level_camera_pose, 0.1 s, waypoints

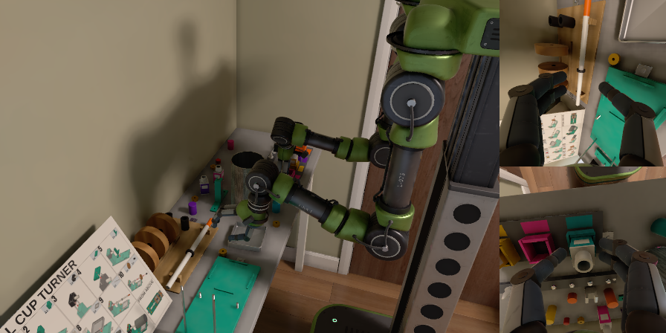R 145 898 1366, -1 100 -4, -32 -5 -95, 47, tips 0 -33 146, 12 32 147, -12 31 147. L -61 823 965, -68 71 21, 67 71 -21, 47, tips 0 33 145, 12 -31 147, -12 -31 147. Base. Camera 1751, 1 53 85, 100 -2 0
R536724592499600496468495405047t500500500i500500500m500500500 L485706491432571521567571479047t500500500i500500500m500500500 B500500500

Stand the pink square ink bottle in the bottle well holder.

R536722591499600496468495405047 L485706491433571521568570479047i500499500m500499500
